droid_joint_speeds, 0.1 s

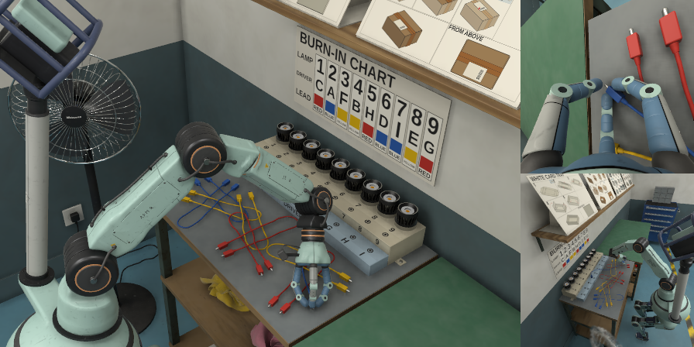R joints 19 31 90 -38 69 -49, 395 -306 20, -42 -52 -74, 46 58 -67, 17, tips 0 -17 146, 14 8 146, -15 8 146. Torso joints 119. Base. Camera -354 -1086 1161, 49 65 -57, 80 -60 0

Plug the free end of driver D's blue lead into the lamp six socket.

[-0.02, 0.00, -0.01, 0.01, 0.02, 0.01, 0.82, 0.000, 0.010, -0.002, -0.010, 0.000, 0.002, 0.000, 0.000, 0.000, 0.000, 0.000, 0.000, 0.00]
